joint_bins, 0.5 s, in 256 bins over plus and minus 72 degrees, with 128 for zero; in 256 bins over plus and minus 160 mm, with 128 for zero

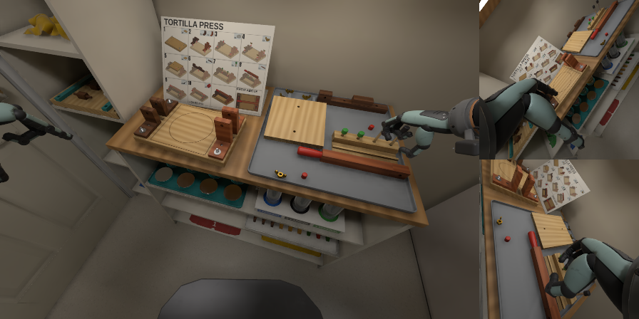R joints 58 111 -50 127 106 -50 35, 427 -341 176, 0 0 -100, 94 34 0, 14, tips 14 21 90, 14 58 92, 5 37 62. L joints 69 136 -50 137 144 -54 6, 328 322 265, 0 0 -100, -87 50 0, 60, tips 13 11 103, 13 -88 104, 5 -36 62. Torso joints 230. Base. Camera 140 -4 497, 61 1 -79, 1 -100 -1

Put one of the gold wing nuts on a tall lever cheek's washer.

128 129 128 128 128 129 127 45 128 128 128 128 128 128 128 128 128 128 129 129 129 128 128 128 191 128 128 128 128 128 128 128 128 128 128 114 112 127
